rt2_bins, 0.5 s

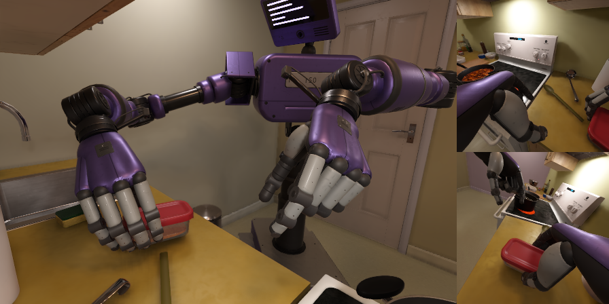R 793 -629 892, -5 27 -96, 92 40 6, 65, tips 26 36 217, 37 127 219, 7 127 219, -21 122 213, -48 125 191. L 895 -357 990, -3 -55 -84, -100 5 0, 68, tips 26 -17 218, 26 -147 220, 11 -76 130, -18 -70 115, -37 -68 104. Camera 1325 -475 1206, -97 6 -24, 6 100 1

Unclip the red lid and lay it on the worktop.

0 163 197 139 127 128 79 180 128 128 128 128 128 128 128 128 128 128 128 128 128 128 128 128 128 128 128 128 128 150 128 133 128 128 124 128 128 128 129 128 128 129 128 128 129
